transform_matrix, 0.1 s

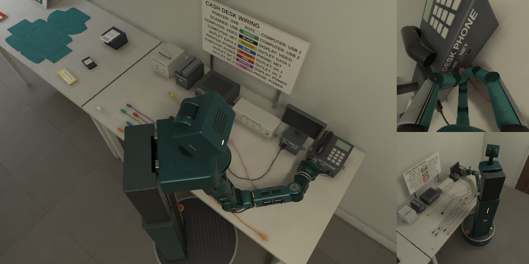R 591 142 54, 51 54 -67, -47 -48 -74, 0, tips 0 1 144, 11 6 151, -11 6 152. Base. Camera 21 -381 1292, 4 53 -85, 99 -11 -3
matrix: 0.716 -0.473 0.513 0.591 -0.698 -0.476 0.535 0.142 -0.009 -0.741 -0.671 0.054; gripper: 0.000; thumb: 0.000 0.001 0.144; index: 0.011 0.006 0.151; middle: -0.011 0.006 0.152
base: 0.000 0.000 0.000

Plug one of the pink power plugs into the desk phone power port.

matrix: 0.716 -0.473 0.512 0.596 -0.698 -0.477 0.535 0.147 -0.009 -0.741 -0.672 0.051; gripper: 0.039; thumb: 0.000 0.014 0.135; index: -0.031 -0.015 0.109; middle: 0.032 -0.015 0.108
